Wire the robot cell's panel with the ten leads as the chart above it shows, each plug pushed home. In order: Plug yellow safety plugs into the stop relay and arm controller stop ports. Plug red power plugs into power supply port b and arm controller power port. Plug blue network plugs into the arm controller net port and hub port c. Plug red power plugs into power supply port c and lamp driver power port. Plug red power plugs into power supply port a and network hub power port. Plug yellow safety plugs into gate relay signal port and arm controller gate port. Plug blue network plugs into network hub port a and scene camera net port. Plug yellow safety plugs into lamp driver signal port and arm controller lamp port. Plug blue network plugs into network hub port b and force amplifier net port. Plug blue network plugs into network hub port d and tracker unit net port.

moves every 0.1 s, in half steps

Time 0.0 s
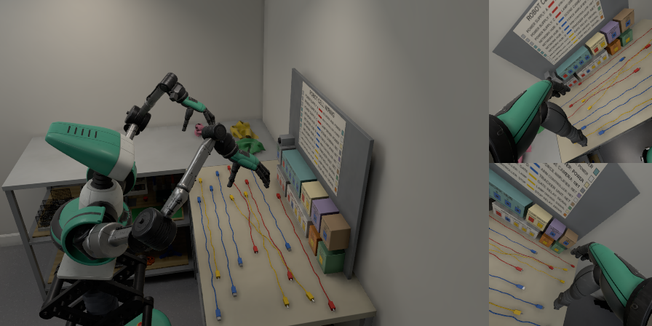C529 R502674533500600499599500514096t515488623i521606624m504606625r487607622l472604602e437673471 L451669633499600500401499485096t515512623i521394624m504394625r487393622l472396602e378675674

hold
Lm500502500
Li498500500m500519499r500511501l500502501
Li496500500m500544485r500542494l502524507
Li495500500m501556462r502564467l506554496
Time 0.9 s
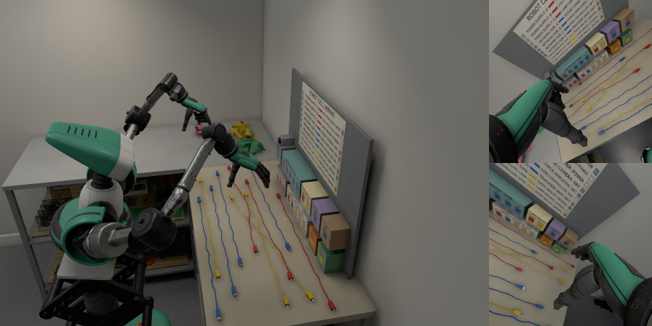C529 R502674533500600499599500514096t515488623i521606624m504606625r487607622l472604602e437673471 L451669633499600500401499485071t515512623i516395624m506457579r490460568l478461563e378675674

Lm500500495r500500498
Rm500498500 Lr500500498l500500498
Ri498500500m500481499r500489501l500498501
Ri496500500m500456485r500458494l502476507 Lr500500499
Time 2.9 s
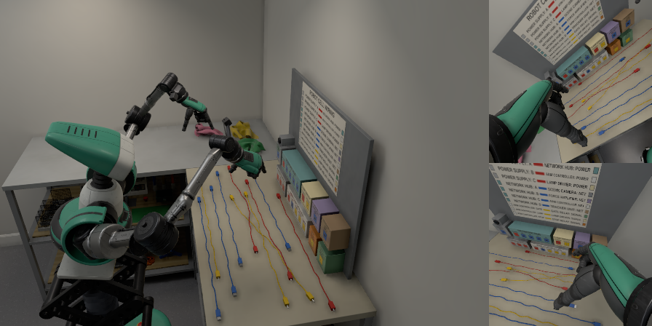C529 R502676558487582556599510508072t515488623i516605624m506544574r490540566l479539560e438676470 L451669633499600500401499485072t515512623i516395624m506457574r490460566l478461560e378674674

R499480578580518541500e502516490
R502466575587520549500e502516490 L498498500
R509456564593524558500e503522488
R517448548598528570500e505522489
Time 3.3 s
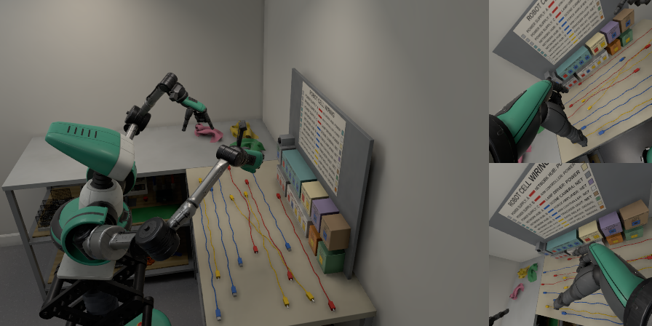C529 R503665576479516597587548511072t515488623i516605624m506544574r490540566l479539560e439681468 L451669633499600500401499485072t515512623i516395624m506457574r490460566l478461560e378675674

R532444529600528579500e506524491
R549444508602528585500e502520490
R567452486605530592500e504520493
R586466462606532597500e503516495
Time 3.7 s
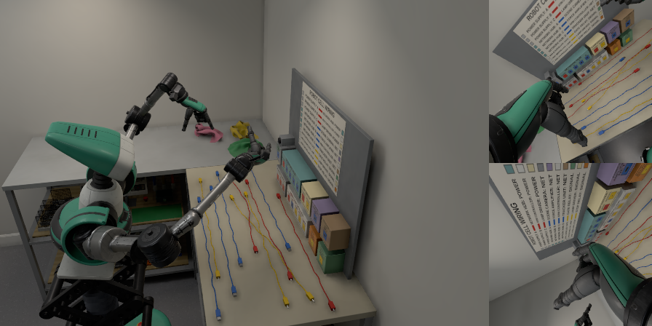C529 R515653576508450586556574537072t515488623i516605624m506544574r490540566l479539560e440684467 L451669633499600500401499485072t515512623i516395624m506457574r490460566l478461560e378674674

R599490440607534599500
R611518421607536601500
R613550405607538599500
R605578392606542595500
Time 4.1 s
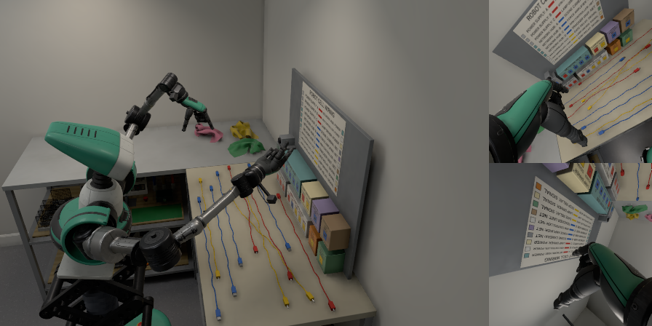C529 R540658557570434527522555580072t515488623i516605624m506544574r490540566l479539560e441687466 L451669633499600500401499485072t515512623i516395624m506457574r490460566l478461560e378674674

R593608385603548590500e503514497
R573630382598552584500e504514499
R552646385592556577500e502512499
R526652389586558569500e502508499
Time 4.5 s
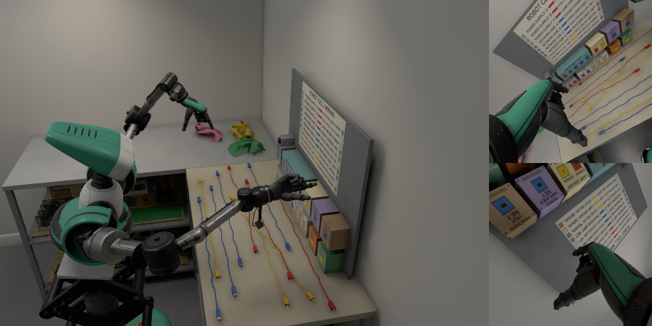C529 R555687530593488465536509593072t515488623i516605624m506544574r490540566l479539560e441690466 L451669633499600500401499485072t515512623i516395624m506457574r490460566l478461560e378674674

R503656396578562561500e500506498
R485648405569564554500e500508498
R469638418558564548500e502510500
R456626429549560543500e502506500
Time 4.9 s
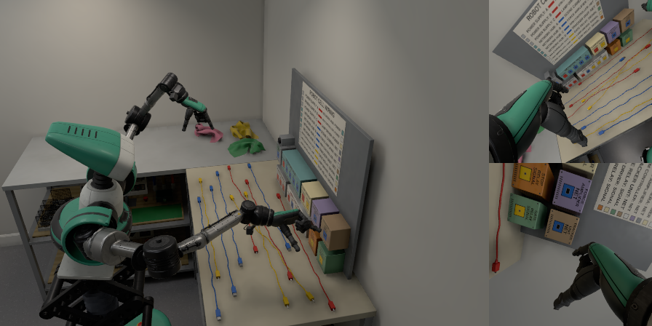C529 R550719510564542436574491567072t515488623i516605624m506544574r490540566l479539560e441692465 L451669633499600500401499485072t515512623i516395624m506457574r490460566l478461560e378675674

R449606440541556535500e502506500
R449590450532552531500e503506503
R452572459523546524500e503502505
R458558469518538519500e501502502
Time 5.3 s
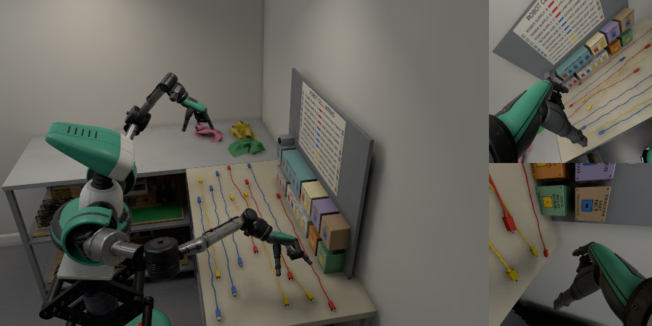C529 R538739500527567431594496533072t515488623i516605624m506544574r490540566l479539560e442693465 L451669633499600500401499485072t515512623i516395624m506457574r490460566l478461560e378675674

R466538479513528514500
R477526486508518510500
R487510493
R497502497500504502500
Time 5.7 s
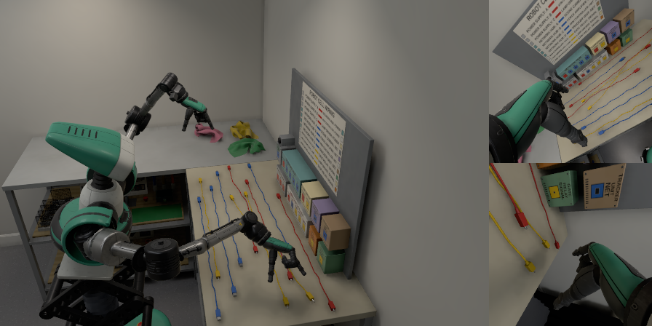C529 R534743498518571432597500526072t515488623i516605624m506544574r490540566l479539560e442694465 L451669633499600500401499485072t515512623i516395624m506457574r490460566l478461560e378675674

hold
R500500500
hold
Rt500505501i500496501 L502502500t500495501i500504501
R500502500t500510501i500490501 L507510504504500501500t500490501i500510501
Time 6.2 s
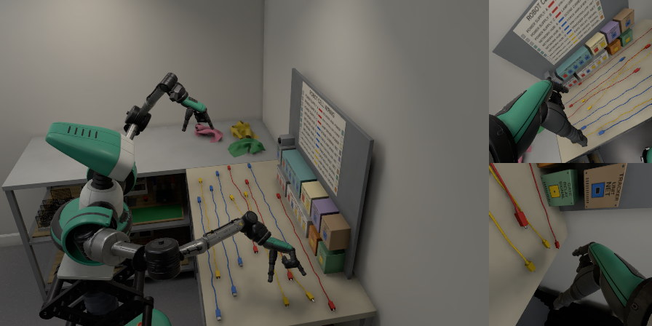C529 R534743498518571431597500525070t515489623i516604624m506544574r490540566l479539560e442694465 L451669633499600500401499485070t515511623i516396624m506457574r490460566l478461560e378675674

R500506500t500511501i500489501 L520526509508498502500t500489501i500511501
R500512500t500513500i500487500 L537550517516498504500t500487500i500513500
R500518500t500512500i500487500 L550570523522498503500t500488500i500513500
R500522500t500513500i500487500 L557584527524496504500t500487500i500513500
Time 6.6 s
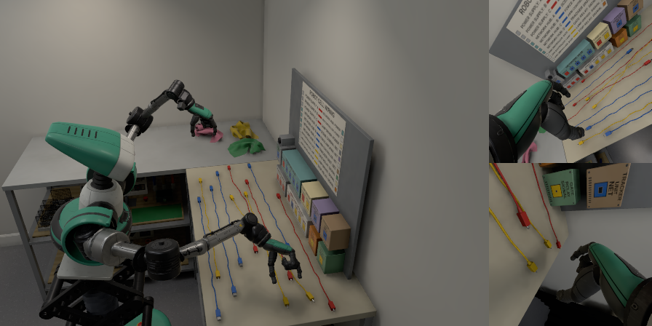C529 R534745498518571431597500525046t515504624i516588625m506544574r490540566l479539560e442695465 L458679637497599510401499484046t515496624i516412625m506457574r490460566l478461560e380677674

R500522500t500514500i500487500 L561590528526496504500t500486500i500513500e518512500
R500520500t500512500i500488500 L561592528528496505500t500487500i500512500e521508497
R498520500t500510500i500489500 L559590527528496505500t500490500i500511500
R498524500t500508500i500496500 L559594527526496504500t500492500i500504500
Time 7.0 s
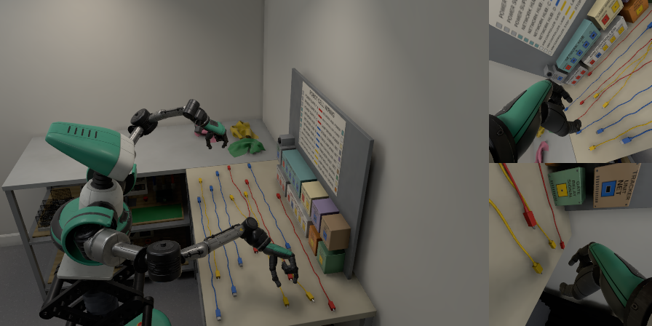C529 R534750498518570431597500525024t515519624i516573625m506543574r490540566l479539560e443697465 L470698643492596528402498481024t515481624i516427625m506457574r490460566l478461560e386679673

R500524500t500502500i499496500 L561594528526496502500t500499500i500503500
R500522500t500502500i499498500 L559596527528496503500t500498500i499502500e538508487
R500520500t500503499i500496499 L557596527528496505500t500497499i500504499
R498522500t501516496i502484496m500500498r500500497l500500498 L555598526528496505500t501483496i502516496m500500498r500499498l501499498
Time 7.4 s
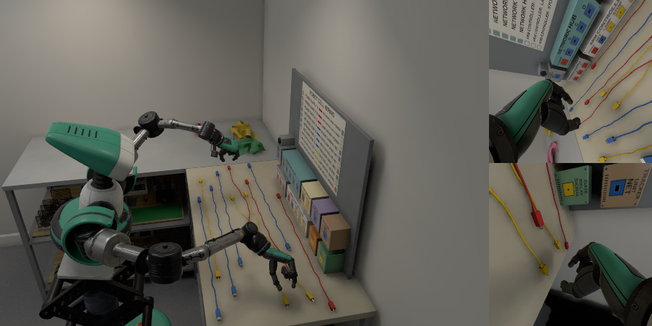C529 R534755497518570431597500525018t515523624i515570625m506543574r490540566l479539560e443699466 L482717650488588546403498478018t515477624i515430625m506457574r490460566l478461560e394682671

R498524500t500502500i500498500m500500501r500500499l501500500 L554600524526498502500t500498500i500502500m500500501r500499500l501500500
R500522500t501510498i501490498m500500499r500500498l500500499 L552602523526498502500t501488497i501511497m500500499r500500498l500500499
R500520500t499493502i498509502m500500501r500500501l500500501 L548602522526496504500t499508502i498491502m500500501r500500501l500500501e558522467
R500522500i499506501r500500501e503502505 L545604519524496504500e556524465
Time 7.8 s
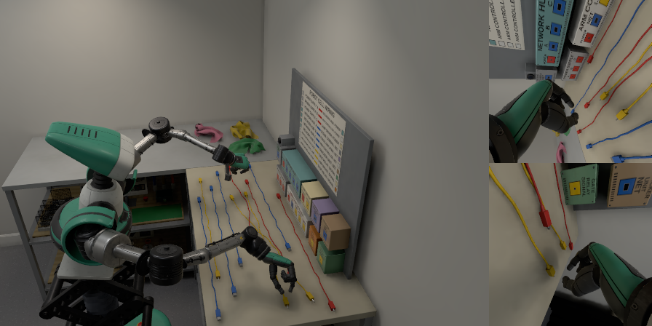C529 R534759497518571431597500525005t516532623i516561624m506543573r490540565l478539559e443701466 L493738656483578561403498475004t516467622i516440623m506457573r490460565l479461559e406686665

R500522500i499508502 L539600518518498501500r500500501e550530467
R500518500 L533596515513500499500
R498516500 L524584512506500500500
R498514500 L516572508
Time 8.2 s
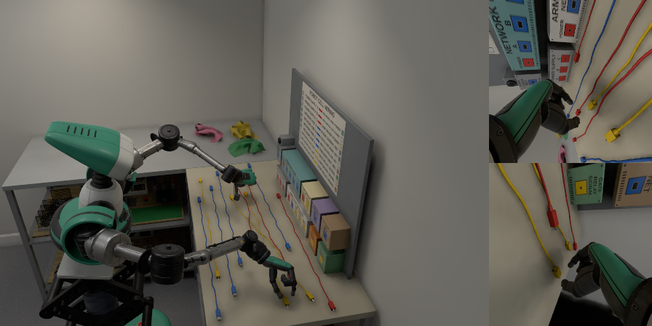C529 R534764497518571431597500525016t515525624i515569626m506543574r490540566l478539559e444702467 L500758659481571568404499474017t515476624i515431625m506457574r490460566l479461560e415694660

R500508500 L511548505
R500504500 L505528503500500498500
L501512502
L500502500
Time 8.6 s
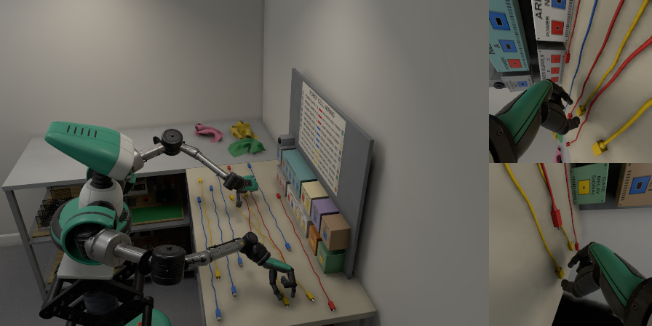C529 R534765497518571431597500525016t515525624i515569626m506543574r490540566l478539559e444702467 L501765660481571568404500474017t515476624i515431625m506457574r490460566l479461560e417698658

hold
hold
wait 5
R498502501 L496500501500504500500t500496500i500504500
R498506501 L494504500500506500500t501487498i501511498m500500499r500500499l500500499
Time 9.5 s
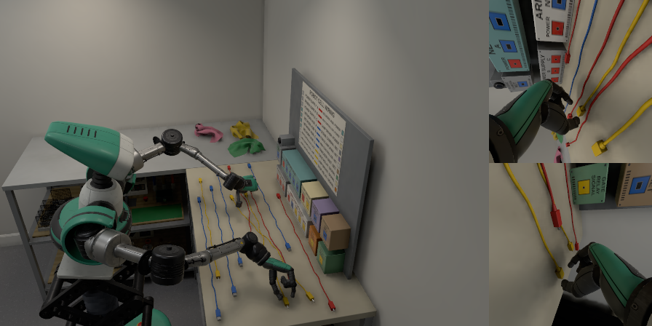C529 R534766498518571431597500525016t515525624i515569626m506543574r490540566l478539559e444702468 L501765660483571569403500475014t515474624i515432625m506457574r490460566l479461560e416697659

R498508501501502502500 L494510500500510500500t500497500i500501500m500500501r500501500l500501500
R498508501501504502500 L496516499500510500500t501493498i501506498m500499500r500501500
R498510501 L502518500t500504501i500497501m500500501r500500501
R498510501 L505514503500502500500
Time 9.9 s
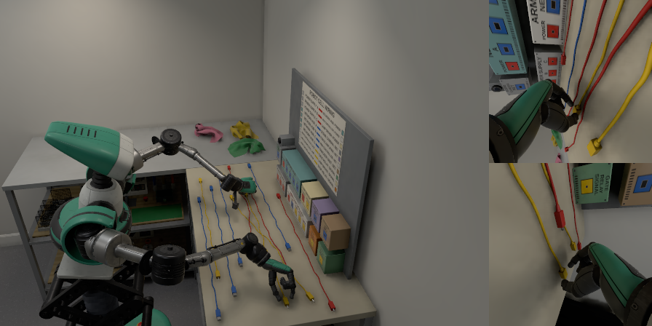C529 R534767498516571432597501523016t515525624i515569626m506543574r490540566l478539559e445703468 L501768660486571569402500480006t515468623i516437624m506456574r490460566l478461560e415698660

R500514500 L506510501i499497501
R500516500 L502510500
R500514500 L500508500t500501500
R500508500
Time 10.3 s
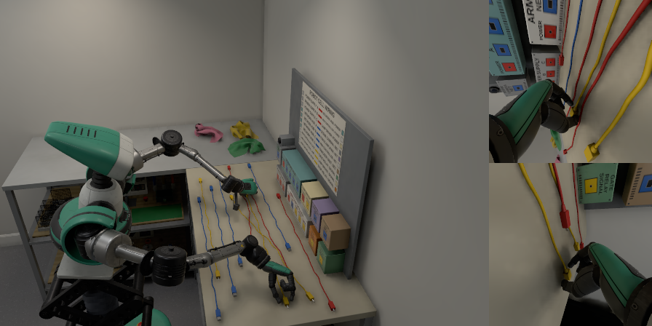C529 R534770498516571432597500523016t515525624i515569626m506543574r490540566l478539559e445704469 L502770660486571569402500481011t514471624i515435625m506457574r490460566l478461560e416699660

R500508500500500500500 Lt501501500
Rt501499500i500501500
hold
Li500500501
Ri501501500 L500504502500498502500t501502501
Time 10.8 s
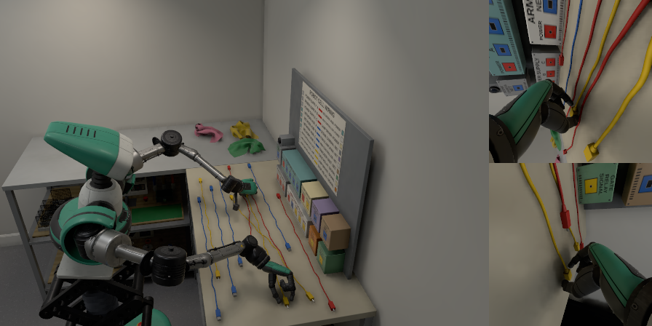C529 R534770498517571431597500523016t514525624i515569625m506543574r490540566l478539559e445705469 L502770660486571569402500480011t514472624i515434626m506457574r490460566l478461560e416699660

R500504498t502499500 L500502502500488502500t502502501e511498488
R500500498 L500498502500478500500
Rt502499501 L500498502500482500500t502501500
Rt502499501i500502500
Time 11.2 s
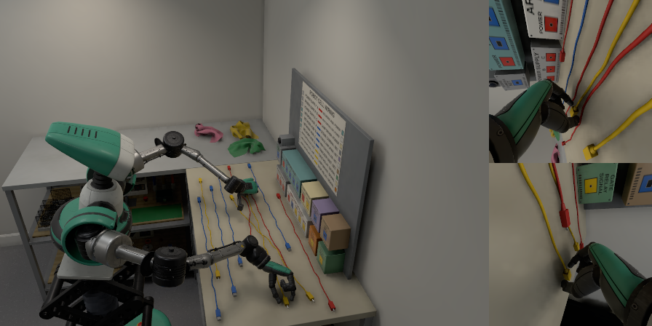C529 R534770498516571431597500523017t515524624i515569625m506543574r490540566l478539559e445705469 L501769661479571568405500470012t515473625i515434626m506457574r490460566l478461560e418700657

L500500500i500500499
Rt502500500
Ri500500501 Lt501500500
Ri500499500
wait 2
Ri500499500
Lt501499499
L502500500
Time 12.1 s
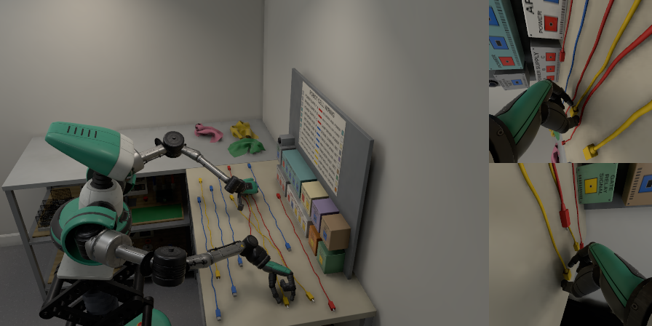C529 R534770498516571431597500523017t515524624i515570625m506543574r490540566l478539559e445705469 L501769661479571567405500470012t515473624i515434625m506457574r490460566l478461560e418700657

Ri499499500
hold
Rt502500500
Rt501505500i500494500 Lt500497501i500504501
Rt500505500
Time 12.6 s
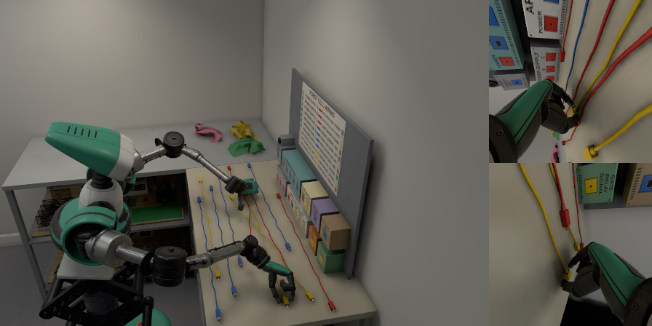C529 R534770498516571431597501523015t515525625i515567626m506543574r490540566l478539559e445705469 L502769661479571567405500470010t515471624i515436626m506457574r490460566l478461560e418700657

Ri500494500 Li500505500
Rt501505500i501494500 Lt500495500i501507500
Rt501505500i501493500 Lt500495500i501507500
Ri501492500 Lt500494500i501506500
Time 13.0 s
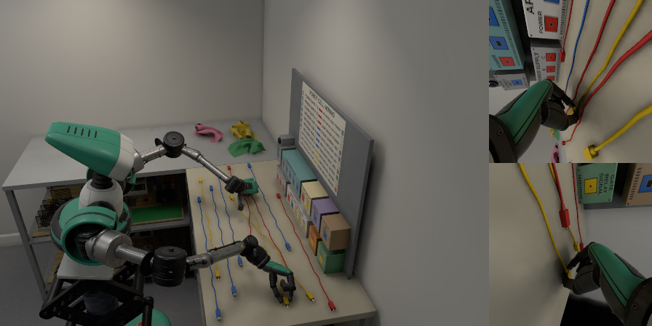C529 R534770498516571431597500523006t515531625i515562626m506543574r490540566l478539559e445705469 L502769661479571567405500470004t515468625i516441627m506457574r490460566l478461560e418700657

Rt500505500i501492499 Lt500496499i501505498
Rt500505500i501491499 Lt501491497i502510496m500500497r500500497l501499498
Rt500503499i501493498
Rt501508497i502488496m500500499r500500499l501500499 Lt501493498i501507498m500500497r500500497l501499497
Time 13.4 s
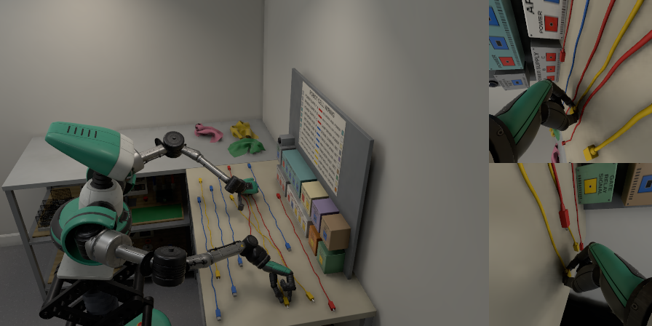C529 R534770498517571431597500523004t515532625i516559627m506543574r490540566l478539559e445705469 L502769661479571568405500470003t515467625i516442626m506457572r490460564l479461558e418700657

Rt502513495i503484494m500500497r500500497l501500497 Li501508497m500500497r500500497l501500497
Rt502516495i503484494 Li501507498m500500497r500500497
Ri503484494m500500497r500500497 Lm500500497r500500497l500500498
Rm500500497r500500497l501500498 Lm500500497r500500497l500500498
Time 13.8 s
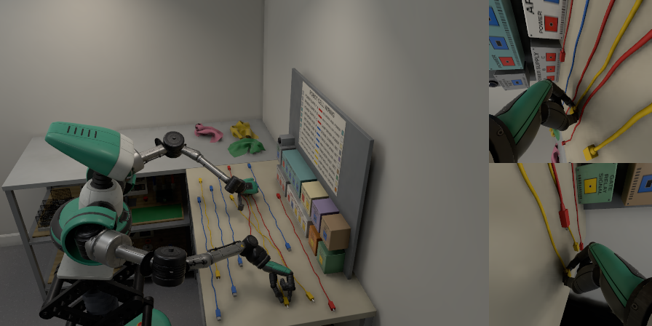C529 R534769498517571431597500523002t515533624i516558626m506543571r490540563l479539556e445705469 L502769661479571568405500470003t515468625i516442626m506456569r490460561l479461555e418700657

Ri503483494m500500497l501501498 Lm500500497r500499498l500499498
Rm500500497r500500497l500501498
Rm500500497r500501497l500500498
Lm500499499r499499499
Rm500500497r500501497l500501498
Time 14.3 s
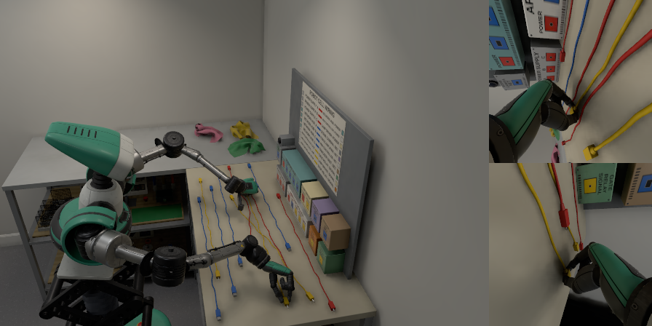C529 R534769498517571431597500523002t515533624i516558626m506544566r490541558l479540553e445705469 L502769661479571568405500470004t515468625i516442626m507456566r490459559l479460553e418700657

hold
hold
R498500501500498502500t502516494i502482493m500501498r500501499l500501499 L500498500
R498492501500494502500 L499490498500504500500
R497470505500488500500 L498468493500514500500
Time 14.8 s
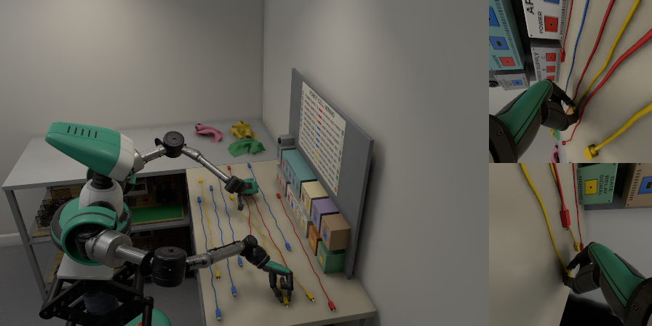C529 R534769498517571432597501525003t515533624i516558626m506545563r490542557l478542551e444704468 L502769660480571568404500471004t515467625i516442626m507455566r490459558l479460553e418699657

R494448509500480498500t502511497i502487496r499501499l500500499 L497448489500524500500i501508497m500500499r500499499l500499499
R489434512500472500500t501507498i501491497 L496434484500532500500e464464530
R488430514500466500500t501508498r500501500e471466460 L496430483500536500500e459462533
R489432518502464500500m500500501l501500501 L495434480500538500500e457468531
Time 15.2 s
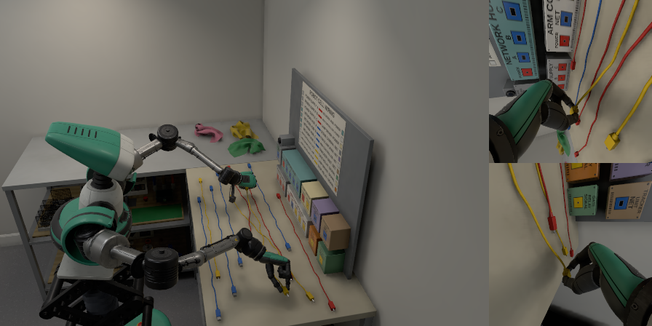C529 R532757501530571436590500543004t515532624i516558626m506545563r490542556l478542551e440699461 L501757658494571571400500492004t515468625i516442626m507455565r490458558l478459552e411693663

R487438519502464500500t501510497r500500501 L495440478500538500500t500492497
R484444521500464500500t501509498 L494444474500540500500
R484446523500464500500 L493446471500540500500t501492498i501507498
R483448527500464500500 L491450469500540500500
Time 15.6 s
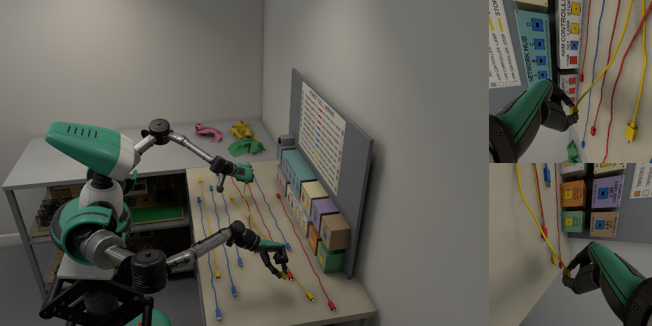C529 R530745506546571446576500565004t515532624i516558626m506545564r490542557l478542552e434695453 L501745652514570570402500520004t515467624i516442626m507455565r490458558l478459552e401689669

R480450530502464500500t501510497 L492452465498538500500t501491498i501509497m500500499r500499499
R479454534502464500500t501509498 L493454461498538500500t500492498i501509497
R479458536500464500500t502511497i502490497 L492458459500538500500t500493498i501508498l500500499e470492513
R476464539500464500500t501509498i501491498m500500499e484486488 L493462455500540500500e473488510
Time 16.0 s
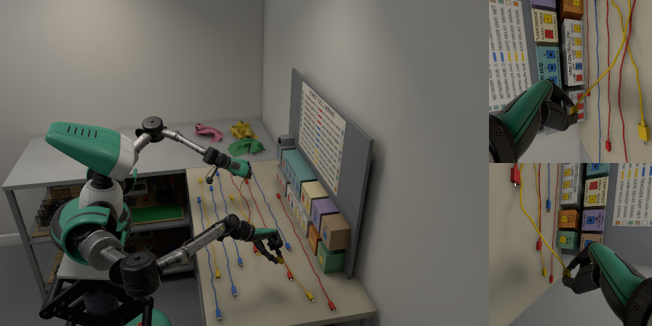C529 R526735513558571460557500582004t515533625i516558626m506545564r490542557l478542552e429693449 L500735644533570563412500547004t515467624i516442626m507455564r490457557l478458552e394688673

R475466541502464500500t502510497i502490497 L493468453500540500500t501492498i501509497
R475472543502466500500t501512497i502488496r500501499l500500499 L492472451500540500500t501491497i502510496
R472478545500464500500t501513496i502486495 L490476448500538500500t501489497i502512496m500500499r500500499
R473480549500464500500t501512497i502488496 L493480447500538500500t501487496i502513496
